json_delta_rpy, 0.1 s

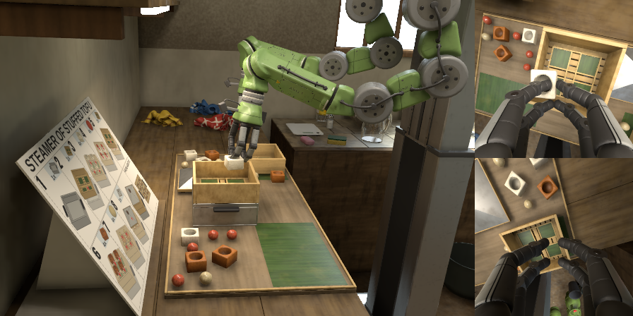R 423 -362 973, 0 -1 -100, -29 -96 1, 12, tips 18 -14 147, 18 14 146, -18 14 147, -18 -14 147. L 504 99 978, 21 15 -97, 22 -97 -11, 3, tips 18 9 147, 18 -9 147, -18 -6 146, -18 7 146. Base. Camera 643 1201 1369, -11 -93 -34, -99 11 4

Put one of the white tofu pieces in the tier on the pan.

{"left": {"position": {"x": 16.6, "y": -1.8, "z": -9.8}, "rotation": {"roll": 0.0, "pitch": 0.2, "yaw": -3.4}, "grip": 0.00}}
